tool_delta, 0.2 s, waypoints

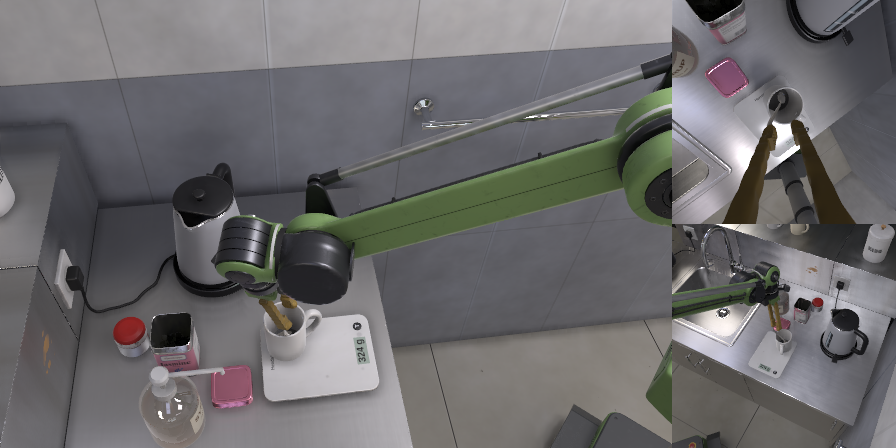R -71 957 621, 17 96 22, 21 -26 94, 22. Camera 1145, 1 76 65, 100 -2 0

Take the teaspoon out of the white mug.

R491481501483517476500
